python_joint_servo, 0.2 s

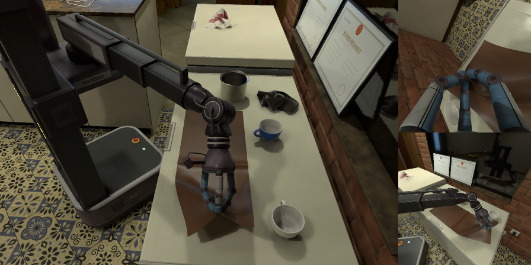R joints 85 159 159 -38 -60 -123, -5 -888 126, -49 -54 -69, 46 51 -73, 2, tips 0 -3 147, 10 7 146, -10 6 147. Torso joints 538. Camera -284 -1135 732, 48 55 -68, 76 -66 0
arm.servo_j([1.486, 0.159, 0.159, -0.656, -1.052, -2.141])
arm.gripper.move(0.002)
arm.move_thumb(0.000, -0.003, 0.147)
arm.move_index(0.010, 0.007, 0.146)
arm.move_middle(-0.010, 0.006, 0.147)
torso.move(0.538)

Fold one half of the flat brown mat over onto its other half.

arm.servo_j([1.406, 0.134, 0.134, -0.882, -1.024, -1.979])
arm.gripper.move(0.000)
arm.move_thumb(0.000, 0.005, 0.142)
arm.move_index(0.002, 0.001, 0.142)
arm.move_middle(-0.001, 0.000, 0.142)
